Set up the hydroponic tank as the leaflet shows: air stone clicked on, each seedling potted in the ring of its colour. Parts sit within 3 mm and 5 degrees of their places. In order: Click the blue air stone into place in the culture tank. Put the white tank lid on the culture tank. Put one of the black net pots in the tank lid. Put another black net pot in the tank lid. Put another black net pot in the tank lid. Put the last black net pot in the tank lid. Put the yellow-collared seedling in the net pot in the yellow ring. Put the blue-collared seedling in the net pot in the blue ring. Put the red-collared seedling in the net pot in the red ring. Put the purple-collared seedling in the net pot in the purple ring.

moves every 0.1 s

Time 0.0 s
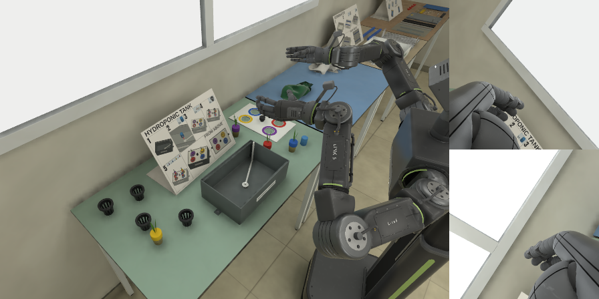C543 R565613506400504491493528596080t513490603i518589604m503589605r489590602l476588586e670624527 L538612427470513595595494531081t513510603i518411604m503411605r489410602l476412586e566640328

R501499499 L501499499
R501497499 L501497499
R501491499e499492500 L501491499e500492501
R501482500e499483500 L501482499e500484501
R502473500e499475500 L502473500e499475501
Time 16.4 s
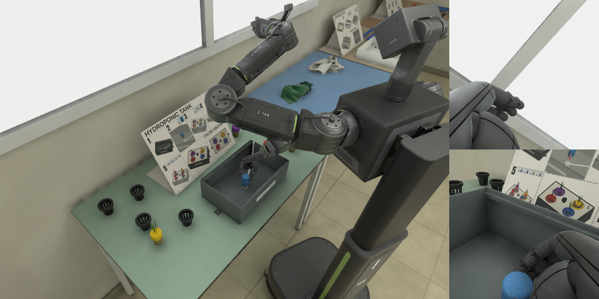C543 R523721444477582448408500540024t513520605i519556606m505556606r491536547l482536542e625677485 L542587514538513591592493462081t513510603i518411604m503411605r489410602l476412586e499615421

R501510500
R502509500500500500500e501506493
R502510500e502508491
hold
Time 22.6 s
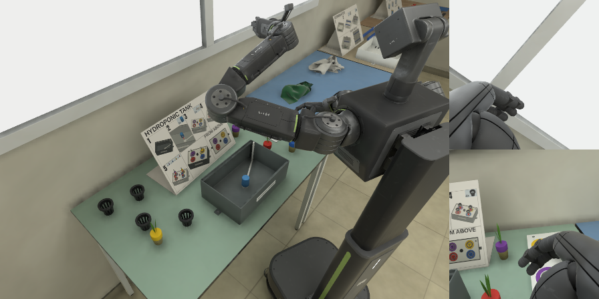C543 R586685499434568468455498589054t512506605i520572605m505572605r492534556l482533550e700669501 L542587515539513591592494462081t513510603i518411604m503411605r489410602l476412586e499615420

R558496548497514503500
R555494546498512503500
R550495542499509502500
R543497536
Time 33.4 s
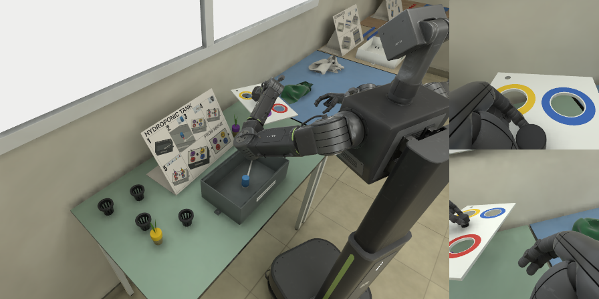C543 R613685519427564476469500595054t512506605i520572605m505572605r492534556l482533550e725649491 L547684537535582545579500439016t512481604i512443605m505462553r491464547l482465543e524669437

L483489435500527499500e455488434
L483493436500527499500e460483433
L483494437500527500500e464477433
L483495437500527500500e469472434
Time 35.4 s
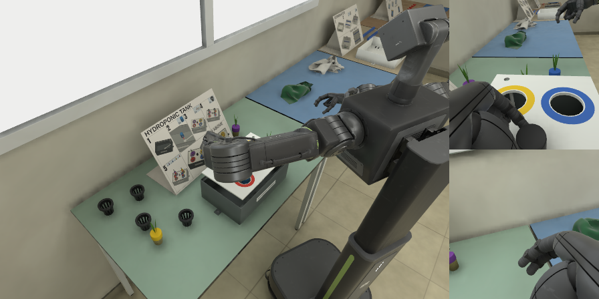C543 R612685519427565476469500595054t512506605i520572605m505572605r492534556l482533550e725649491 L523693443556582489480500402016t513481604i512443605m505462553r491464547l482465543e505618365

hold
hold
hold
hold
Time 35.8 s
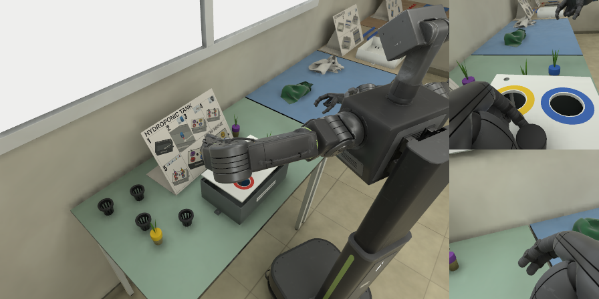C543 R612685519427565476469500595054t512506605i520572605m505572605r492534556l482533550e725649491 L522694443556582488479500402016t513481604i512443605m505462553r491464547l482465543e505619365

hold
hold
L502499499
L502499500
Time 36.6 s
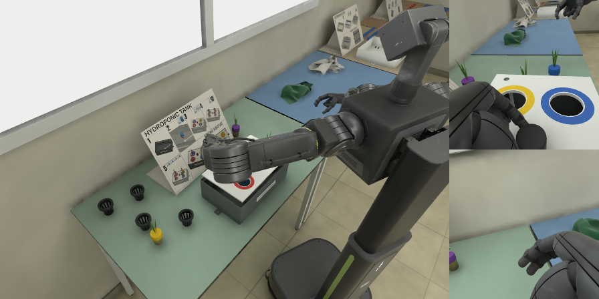C543 R612685519427565476469500595054t512506605i520572605m505572605r492534556l482533550e725649491 L523694443556582488479500402016t513481604i512443605m505462553r491464547l482465543e505619365

L501504499500502499500
L501507499
L500510499
L500512499
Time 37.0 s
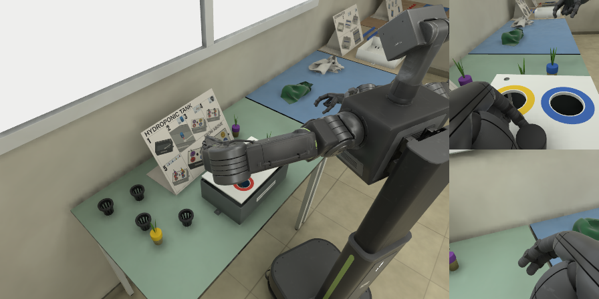C543 R612685519427565476469500595054t512506605i520572605m505572605r492534556l482533550e725649491 L523697443557581487478500403016t513481604i512443605m505462553r491464547l482465543e504621366

L501513499
L501513499
L501512499
L501510499
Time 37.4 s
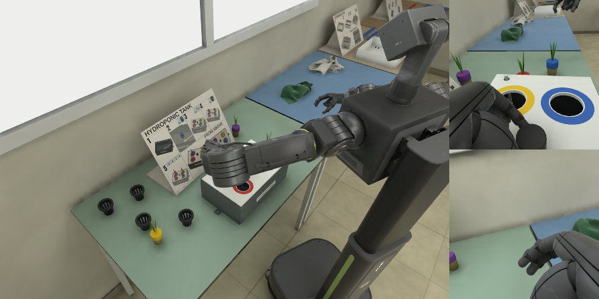C543 R612685519427565476469500595054t512506605i520572605m505572605r492534556l482533550e725649491 L523702443557581487478500403016t513481604i512443605m505462553r491464547l482465543e504624367

L501507499
hold
hold
L501501500
hold
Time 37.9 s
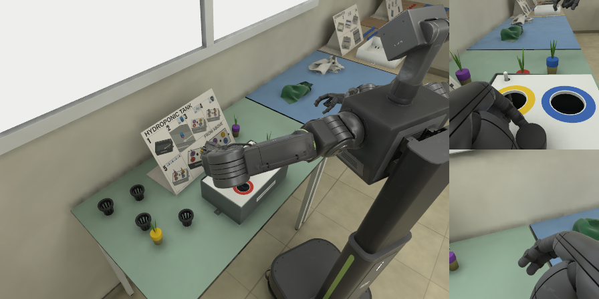C543 R613685519427565476469500595054t512506605i520572605m505572605r492534556l482533550e725649491 L523703443556582487478500403016t513480604i512443605m505462553r491464547l482465543e504626367

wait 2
L500500500
L499500501t500483496
L498500502
L498500502
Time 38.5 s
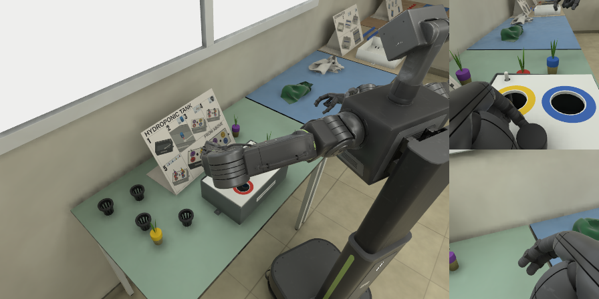C543 R613685519427565477469500595054t512506605i520572605m505572605r492534556l482533550e725649491 L522703443557581487478500403016t513481604i512443605m505462553r491464547l482465543e503626368

hold
hold
L501499499
L502499498
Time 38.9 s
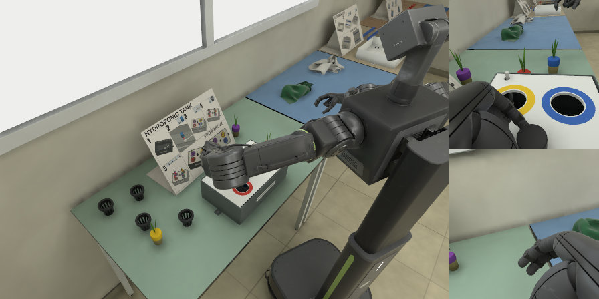C543 R612685519427565477469500595054t512506605i520572605m505572605r492534556l482533550e725649491 L522703444557581487478500403016t513481604i512443605m505462553r491464547l482465543e503627368

L503499497
hold
L502499498
hold
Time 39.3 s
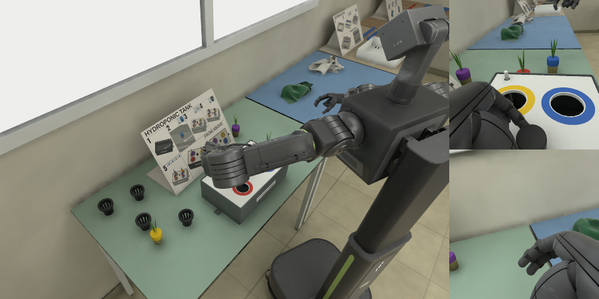C543 R612685519427565476469500595054t512506605i520572605m505572605r492534556l482533550e725649491 L523703443556582487478500403016t512481604i512443605m505462553r491464547l482465543e504626367

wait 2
Lt500491498i501508498
Lt499500500i500501500
Lt500501500i500499500
Lt500501500i500499500
Lt500502500i500498500
Lt500503500i500498500
Lt500508500i500492500m500501504r500502502l500502502
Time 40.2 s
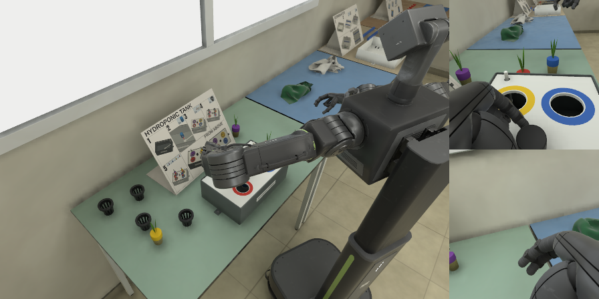C543 R612685519427565476469500595054t512506605i520572605m505572605r492534556l482533550e725649491 L522703443556582487478500403022t512485605i512439605m505462553r491464547l482465543e503626368

Lt501509500i501489500m500501506r500501502l500501502
Lm500501506r500501505l500502504
Li500495500m500500505
Lt500501500
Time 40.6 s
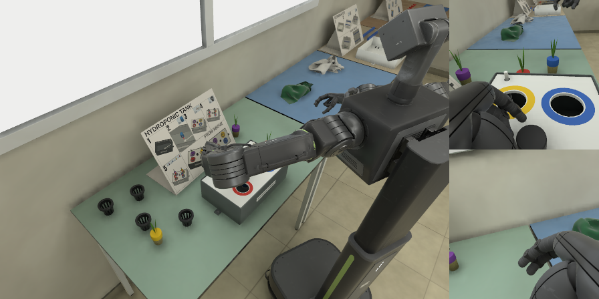C543 R612685519427565476469500595054t512506605i520572605m505572605r492534556l482533550e725649491 L522703443556582487478500403034t513493605i513429605m505464560r491465552l481467547e503626368

Lm500500502r500500502l501500501
Ll501500501
Lm500500501r500500502l501500501
Ll500500501
Ll500500501
Ll500500502
Lr500501501
L501498499
L499491500
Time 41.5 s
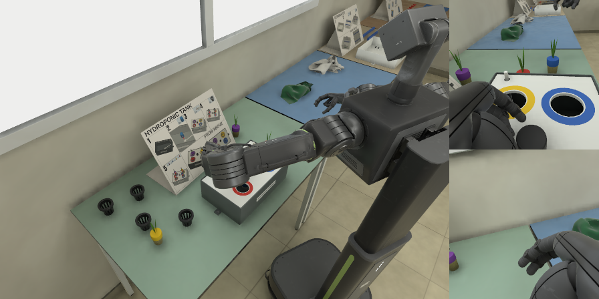C543 R612685519427565476469500595054t512506605i520572605m505572605r492534556l482533550e725649491 L523703443556582487478500403035t513493605i512429605m505464562r491466555l482467550e504626367

L497482500
L495469501
L494460501
L496456500
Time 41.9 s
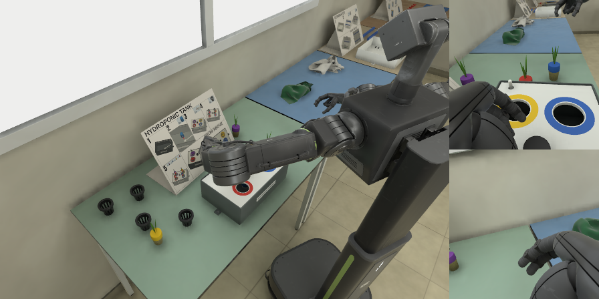C543 R612685519427565476469500595054t512506605i520572605m505572605r492534556l482533550e725649491 L521695443556582487478500402035t513493605i512429605m505464562r491466555l482467550e504621366

L497459500
hold
L500489500
L501499499
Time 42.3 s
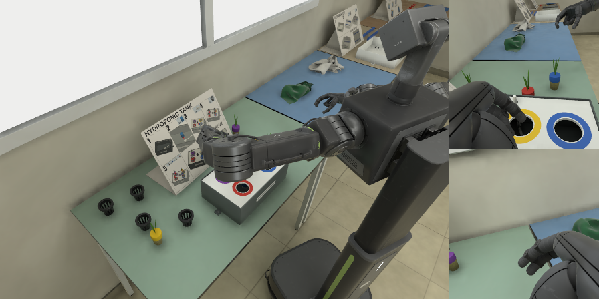C543 R613685519427565476469500595054t512506605i520572605m505572605r492534556l482533550e725649491 L520686444556582487478500402035t513493605i512429605m505464562r491466555l482467550e506616364

hold
hold
L501500499
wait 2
L501499500
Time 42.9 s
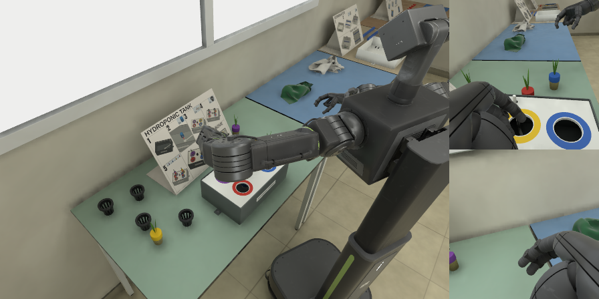C543 R612685519427565476469500595054t512506605i520572605m505572605r492534556l482533550e725649491 L520686444556582487478500403035t513493605i512429605m505464562r491466555l482467550e506616364

L502500503
L504500509501502501500
L506500518503503501500
L509498527505504501500
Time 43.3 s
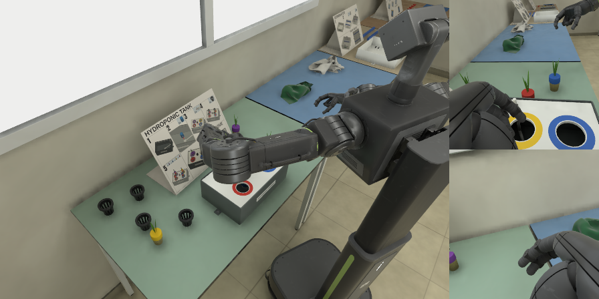C543 R612685519427565477469500595054t512506605i520572605m505572605r492534556l482533550e725649491 L521686447556582487476501403035t513493605i512429605m505464562r491466555l482467550e505619366

L510497535507504501500
L511495541509503501500
L509493546511500501500e496546517
L504490548513495500500e500556516
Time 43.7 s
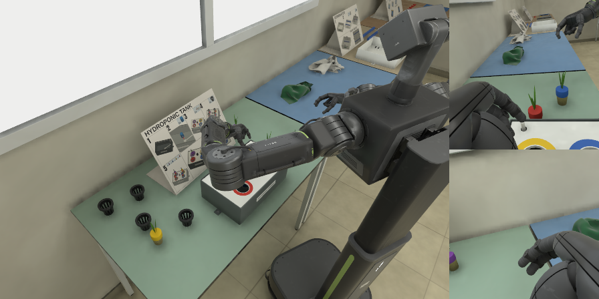C543 R612685519427565477469500595054t512506605i520572605m505572605r492534556l482533550e725649491 L524685461555584493472510404035t513493605i512429605m505464562r491466555l482467550e502630371

L496488546514489499500e507564510
L484486541515482498500e515570505
L469486531514474496500e524572499
L452490517513467494500e533572493
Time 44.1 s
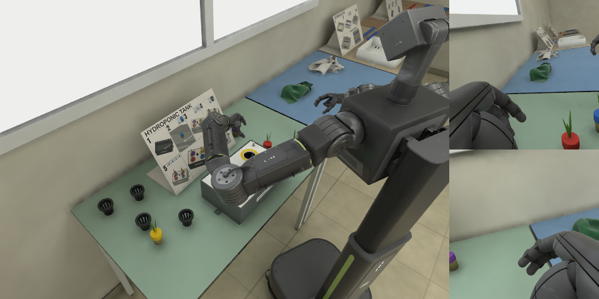C543 R612685519427565476469500595054t512506605i520572605m505572605r492534556l482533550e725649491 L519680475556581516491525404035t513493605i512429605m505464562r491466555l482467550e506651374

L435497498510459491500e543570486
L421508474507453489500e551565480
L412520448503448487500e559558475
L410533422500444486500e564550471
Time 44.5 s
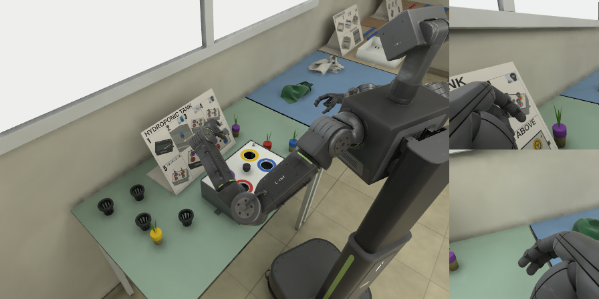C543 R612685519427565476469500595054t512506605i520572605m505572605r492534556l482533550e725649491 L494682469549572549542530414035t513493605i512429605m505464562r491466555l482467550e520672368

L415543397496443485500e568541469
L426550377493443485500e568531469
L442551364491446486500e567522470
L460549360490449487500e563514473
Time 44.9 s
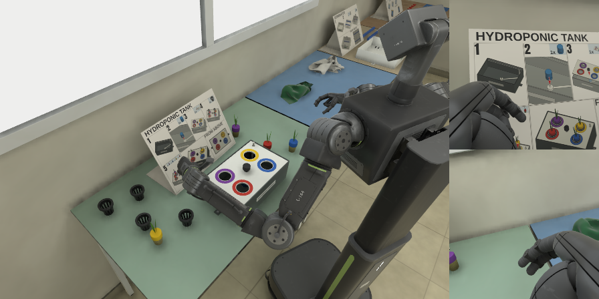C543 R612685519427565476469500595054t512506605i520572605m505572605r492534556l482533550e725649491 L469697432524569568587515454035t513493605i512429605m505464562r491466555l482467550e541684359

L477543365490455488500e557508476
L490534379490461490500e549503480
L498526400491469492500e539500484
L502517426493478495500e528499489
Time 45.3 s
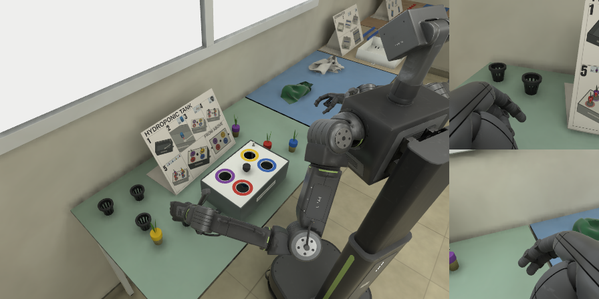C543 R613685519427565476469500595054t512506605i520572605m505572605r492534556l482533550e725649491 L464708395504574567600502493035t513493605i512429605m505464562r491466555l482467550e558686352

L503509454495487497500
hold
hold
L501500498499499500500
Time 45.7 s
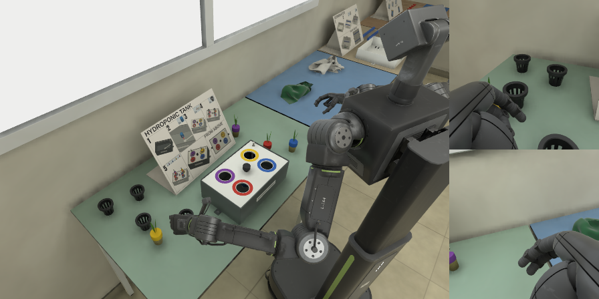C543 R613685519427565477469500595054t512506605i520572605m505572605r492534556l482533550e725649491 L465710387500576564600500501035t513493605i512429605m505464562r491466555l482467550e562686350

hold
hold
Lt500503500i500497500
Lt500508500i500491500
L500500500t500512500i500488500
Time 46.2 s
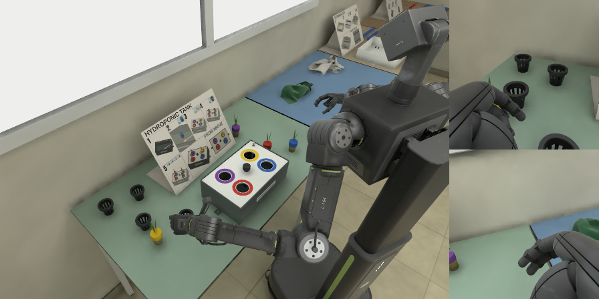C543 R613685519427565477469500595054t512506605i520572605m505572605r492534556l482533550e725649491 L465710387499577564600500501040t512496605i512425606m505464562r491466555l482467550e562686350

hold
hold
hold
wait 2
L500506505
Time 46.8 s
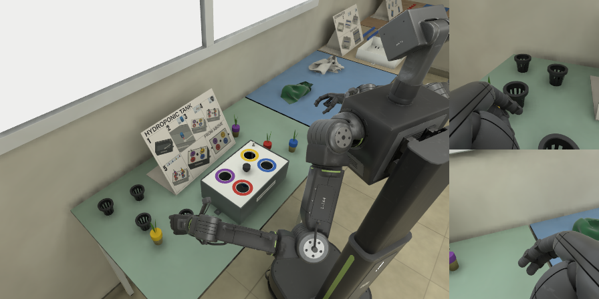C543 R613685519427565477469500595054t512506605i520572605m505572605r492534556l482533550e725649491 L465710387499577564600500501054t512506605i512416605m505464562r491466555l482467550e562686350

L500513510
L500520516
L500524519
L500524520
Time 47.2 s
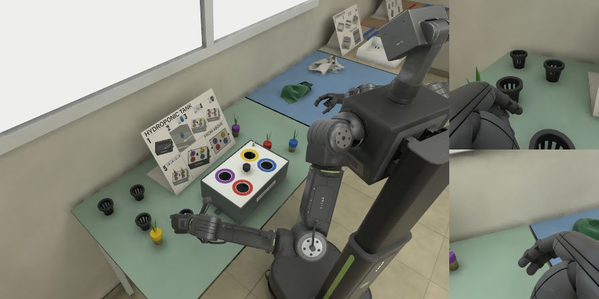C543 R613685519427565477469500595054t512506605i520572605m505572605r492534556l482533550e725649491 L465715391500577564600500501054t512506605i512416605m505464562r491466555l482467550e562688353

L500521518
L501517515
L501513511
L501508507
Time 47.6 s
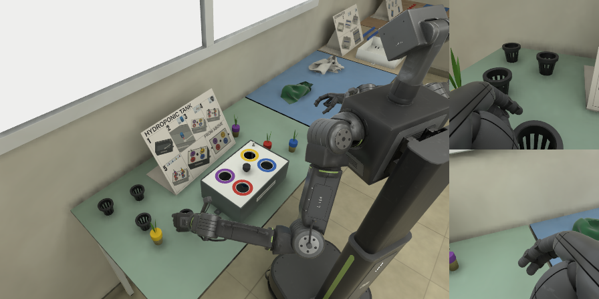C543 R612685519427565477469500595054t512506605i520572605m505572605r492534556l482533550e725649491 L465722396500577564600500501054t512506605i512416605m505464562r491466555l482467550e562690356

hold
hold
hold
hold
Lt500495500i500504500
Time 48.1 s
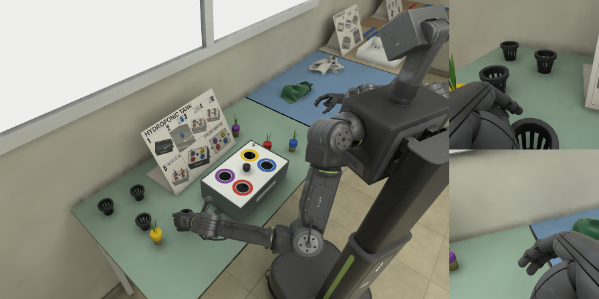C543 R613685519427565477469500595054t512506605i520572605m505572605r492534556l482533550e725649491 L465723398499577564600500501053t512506605i512416605m505464562r491466555l482467550e562691357

Lt500489500i500510500
Lt500489500i500510500
Lt500490500i500510500
Lt500499500i500501500
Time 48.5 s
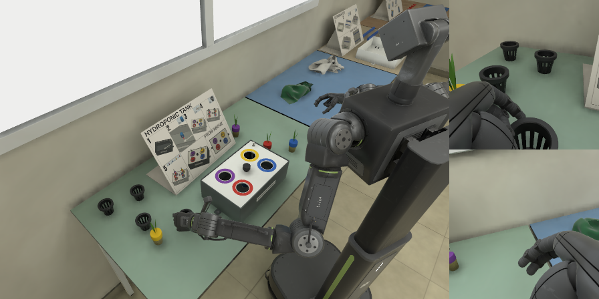C543 R613685519427565477469500595054t512506605i520572605m505572605r492534556l482533550e725649491 L465723398499577564600500501036t512494605i512427606m505464562r491466555l482467550e562691357

Lt501495500i501505500m500500499r500500499l500500499
Lt501489500i501510500m500500497r500500497l501500498
Lt501487499i501513499
Lt500487499i501513499m500500497r500500498l501500498
Lt500487499i501514499m500500497r500500498l501500498
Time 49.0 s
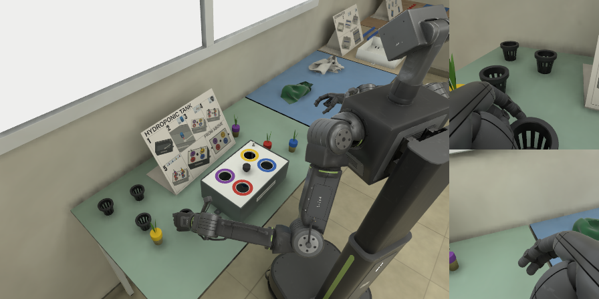C543 R612685519427565477469500595054t512506605i520572605m505572605r492534556l482533550e725649491 L465723398499577564600500501034t513493605i513429606m505464559r492466553l482467548e562691357

Lr500500498
Lm500500497r500500498l500500498
hold
Lt501487499m500500498r500500498l500500498
L500498499
L501492499m500499498r500499498l500499498
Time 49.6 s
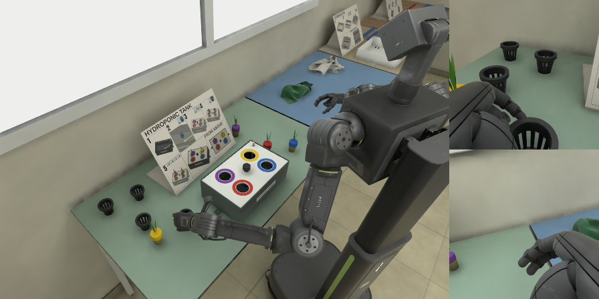C543 R612685519427565477469500595054t512506605i520572605m505572605r492534556l482533550e725649491 L465723397499577564600500501034t512493605i513429606m505463554r492467549l482467545e562691357

L501483500
L502471501500502500500
L504460504500504500500
L508448508500507500500r500499499l500499499
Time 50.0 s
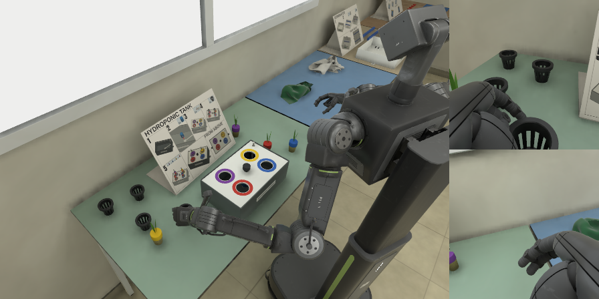C543 R612685519427565477469500595054t512506605i520572605m505572605r492534556l482533550e725649491 L465713398501577564600500499035t512493605i513429606m505462553r492466548l482466543e561689355

L512441512500509500500
L519439519501512500500
L525443526501514500500
L533453534501515500500
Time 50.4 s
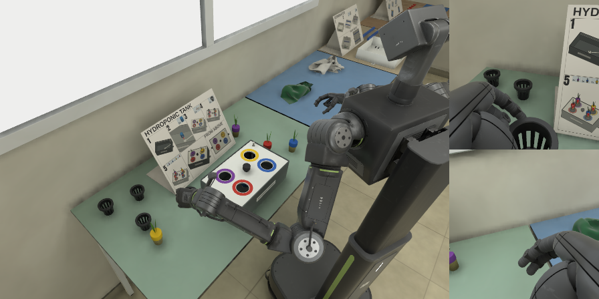C543 R612685519427565477469500595054t512506605i520572605m505572605r492534556l482533550e725649491 L471695404508577563599500487035t512493605i513429606m505462553r492465547l482465543e558685350

L539465541500516500500e496489488
L544478546500516500500e499489487
L547489549500516499500e501492491
L548497549501514499500e503499498
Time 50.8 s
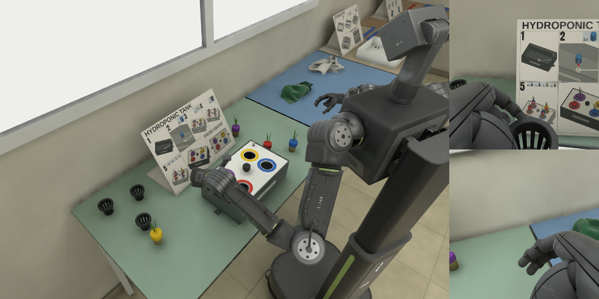C543 R613685519427565477469500595054t512506605i520572605m505572605r492534556l482533550e725649491 L485688419519577561596500470035t512493605i513429606m505462553r492465547l482465543e558682346

L546502547501512499500
L541507541501510499500
L534510535501507500500
L524514524t502487499r500499500
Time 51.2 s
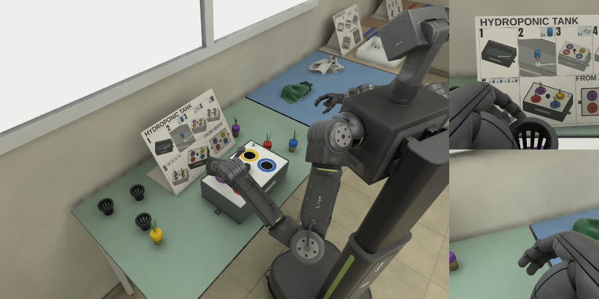C543 R613685519427565476469500595054t512506605i520572605m505572605r492534556l482533550e725649491 L498690432525577559592500461035t512493605i513429606m505462553r492465547l482465543e559683348

L515515515
L508512507
hold
hold
